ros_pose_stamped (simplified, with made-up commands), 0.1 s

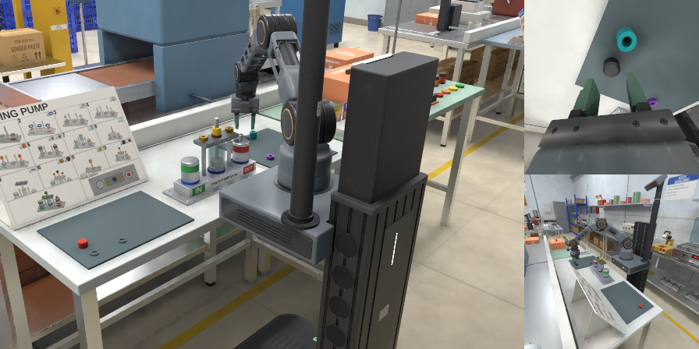R 529 -273 71, -1 1 -100, -75 -66 0, 44. Base. Camera -704 1056 730, 59 -69 -43, -75 -66 4
pose: {position: {x: 0.5287, y: -0.2727, z: 0.0706}, orientation: {x: -0.911, y: 0.413, z: 0.006, w: 0.001}}
gripper: {position: 0.0439}
base: {forward: 0.0000, left: 0.0000, turn_left: 0.000}

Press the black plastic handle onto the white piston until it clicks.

pose: {position: {x: 0.5297, y: -0.2745, z: 0.0606}, orientation: {x: -0.911, y: 0.413, z: 0.000, w: -0.001}}
base: {forward: 0.0001, left: 0.0000, turn_left: 0.000}
